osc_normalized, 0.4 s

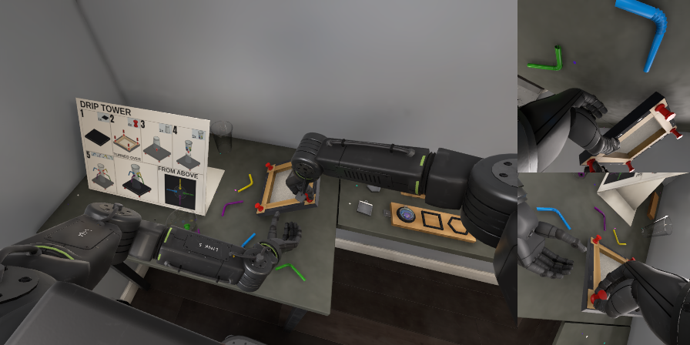R 522 14 137, 8 -54 -84, 37 80 -48, 3, tips 12 30 104, 20 47 106, 5 44 104, -9 36 47, -18 35 43. L 467 63 66, 99 10 0, -6 58 81, 45, tips 13 -11 105, 18 -68 105, 3 -68 105, -10 -69 102, -23 -70 92. Base. Head 18 51. Camera 126 24 706, 59 19 -78, 31 -95 0

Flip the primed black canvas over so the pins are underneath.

[0.000, 0.000, 0.000, 0.000, 0.000, 0.000, 1.00, 0.000, 0.000, 0.000, 0.000, 0.000, 0.000, 0.000, 0.000, 0.000, 0.000, 0.000, 0.000, 0.000, 0.000, 0.000, 0.208, 0.020, 0.003, -0.006, 0.014, 0.000, -0.12, 0.000, 0.000, 0.000, 0.000, 0.000, 0.000, 0.000, 0.000, 0.000, 0.000, 0.000, 0.000, 0.000, 0.000, 0.000, 0.000, 0.000, 0.000, 0.000, 0.000]
